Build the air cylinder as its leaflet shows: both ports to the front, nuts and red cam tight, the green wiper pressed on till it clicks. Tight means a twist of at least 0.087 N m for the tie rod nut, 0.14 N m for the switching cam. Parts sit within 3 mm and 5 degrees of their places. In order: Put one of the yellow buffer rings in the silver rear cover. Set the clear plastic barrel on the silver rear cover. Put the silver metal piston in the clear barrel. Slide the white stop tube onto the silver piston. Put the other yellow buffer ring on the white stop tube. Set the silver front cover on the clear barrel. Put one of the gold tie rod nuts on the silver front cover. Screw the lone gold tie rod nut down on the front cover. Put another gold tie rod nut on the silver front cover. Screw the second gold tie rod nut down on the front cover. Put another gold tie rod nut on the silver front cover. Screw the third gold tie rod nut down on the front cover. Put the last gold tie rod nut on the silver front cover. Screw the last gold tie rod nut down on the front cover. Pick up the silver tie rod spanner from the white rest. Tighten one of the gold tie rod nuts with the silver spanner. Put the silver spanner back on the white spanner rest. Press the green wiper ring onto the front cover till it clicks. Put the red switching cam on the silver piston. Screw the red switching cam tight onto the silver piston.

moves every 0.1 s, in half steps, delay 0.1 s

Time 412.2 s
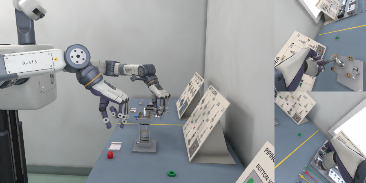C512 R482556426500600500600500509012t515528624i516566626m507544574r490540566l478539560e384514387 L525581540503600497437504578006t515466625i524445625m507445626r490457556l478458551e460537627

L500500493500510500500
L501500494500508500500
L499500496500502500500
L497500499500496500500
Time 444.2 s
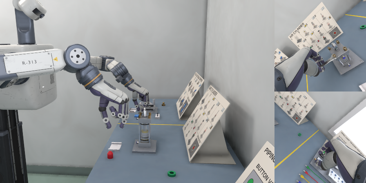C512 R482556426500600500600500509012t515528624i516566626m507544574r490540566l478539560e384514387 L503581557504600499401504516006t514466625i524445625m505446625r490457556l478458551e450530642

hold
L506500498500510500500t499483494i499505498
L512500499500520500500
L512500499500520500500
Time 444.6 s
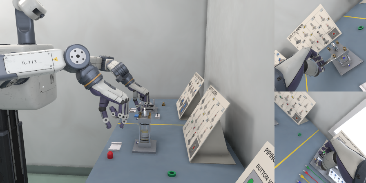C512 R482556426500600500600500509012t515528624i516566626m507544574r490540566l478539560e384514387 L504581557504600499402504522006t513466625i524445625m505446625r490457556l478458551e449530642

hold
hold
hold
L508500497500512500500
L512500497500520500500
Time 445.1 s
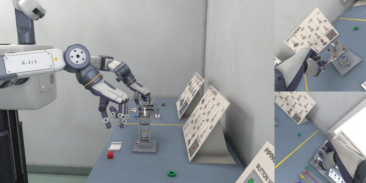C512 R482556426500600500600500509012t515528624i516566626m507544574r490540566l478539560e384514387 L505581557504600498404504527006t513466625i524444625m505446625r490457556l478458551e448530643

L512498497500518500500
hold
hold
hold
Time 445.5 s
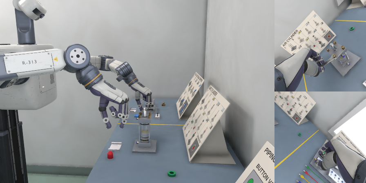C512 R482556426500600500600500509012t515528624i516566626m507544574r490540566l478539560e384514387 L506581557504600498407504536006t513466625i524445625m505446625r490457556l478458551e448530643

L506500498500512500500
L511500495500522500500
L512500497500520500500t501483494
hold
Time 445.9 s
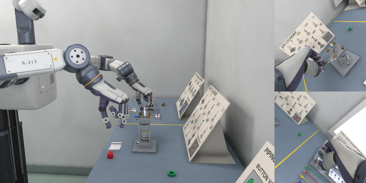C512 R482556426500600500600500509012t515528624i516566626m507544574r490540566l478539560e384514387 L508581556504600498410504544006t513466625i524445625m505446625r490457556l478458551e448530643

hold
hold
L505500497499512498500
L511500495499522498500
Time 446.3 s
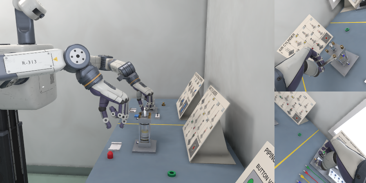C512 R482556426500600500600500509012t515528624i516566626m507544574r490540566l478539560e384514387 L508581556504600498411504546006t514466625i524445625m505446625r490457556l478458551e448529644

L511500495500520500500e503488498
Le503490498
hold
hold
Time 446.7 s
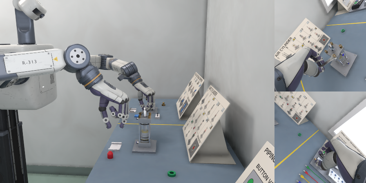C512 R482556426500600500600500509012t515528624i516566626m507544574r490540566l478539560e384514387 L509581555503600498417504555006t514466625i524445625m505446625r490457556l478458551e448528644

hold
L507500496500510500500
L512500492500520500500
L510500493500518500500
L507500496499510498500
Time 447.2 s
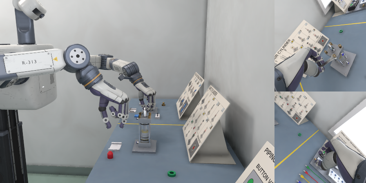C512 R482556426500600500600500509012t515528624i516566626m507544574r490540566l478539560e384514387 L510581555503600498421504561006t514466625i524445625m505446625r490457556l478458551e448528643

hold
hold
hold
L506500494500512500500
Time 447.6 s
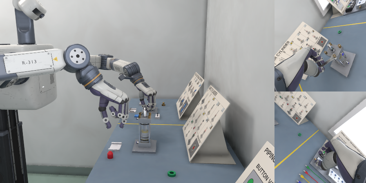C512 R482556426500600500600500509012t515528624i516566626m507544574r490540566l478539560e384514387 L511581555504600497423505563006t514466625i524445625m505446625r490457556l478458551e448528643

L509500492500522500500
L509500492500520500500
hold
hold
